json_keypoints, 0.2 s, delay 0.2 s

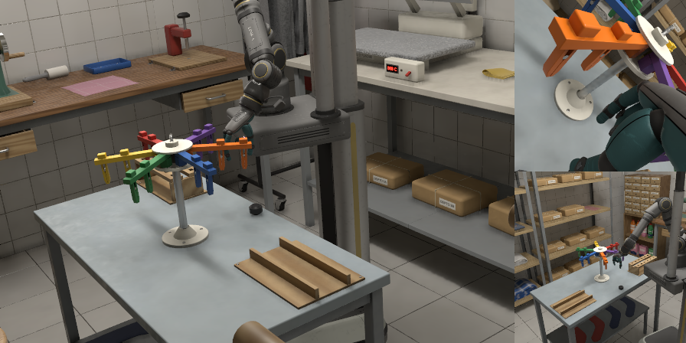R 259 343 180, 0 0 -100, 98 17 0, 31, tips 13 9 104, 12 69 105, 6 36 62. Base. Camera 685 2015 775, -25 -90 -35, -95 30 -9
{"arm": {"points": [258.6, 343.4, 299.6, 234.1, 338.6, 179.5, 284.1, 347.5, 179.7], "thumb": [12.9, 9.2, 104.5], "index": [12.5, 69.1, 105.2], "middle": [5.6, 36.2, 62.3]}, "base": [0.0, 0.0, 0.000]}

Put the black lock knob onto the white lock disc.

{"arm": {"points": [217.7, 333.3, 199.7, 193.3, 324.4, 79.8, 241.3, 341.7, 79.6], "thumb": [13.0, 9.1, 104.5], "index": [12.5, 68.6, 105.2], "middle": [5.6, 36.2, 62.4]}}
